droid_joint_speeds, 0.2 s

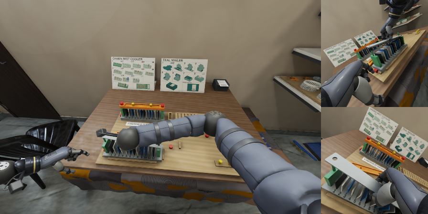R joints 70 10 -90 107 32 -97 113, 475 70 922, 4 18 -98, 96 -28 -1, 2, tips 17 35 122, 16 59 123, 6 45 62, -10 43 56, -22 41 51. L joints 3 78 -29 101 138 -38 -66, 435 315 882, 2 -43 -90, -69 65 -32, 47, tips 15 -4 124, 15 -88 126, 6 -43 74, -10 -40 66, -22 -39 59. Torso joints 718. Base. Head -10 41. Camera 133 -15 1438, 74 -13 -66, -18 -98 0

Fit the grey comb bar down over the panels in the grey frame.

[0.02, 0.00, 0.02, 0.03, 0.02, -0.03, 0.00, 1.00, -0.001, 0.005, 0.000, 0.000, -0.010, 0.001, 0.000, 0.000, 0.000, 0.000, 0.000, 0.000, 0.000, 0.000, 0.000, -0.02, 0.01, 0.01, 0.01, 0.01, 0.01, -0.01, 0.51, 0.000, 0.000, 0.000, 0.000, 0.000, 0.000, 0.000, 0.000, 0.000, 0.000, 0.000, 0.000, 0.000, 0.000, 0.000, 0.000, 0.000, 0.000, 0.00, 0.00, 0.00]
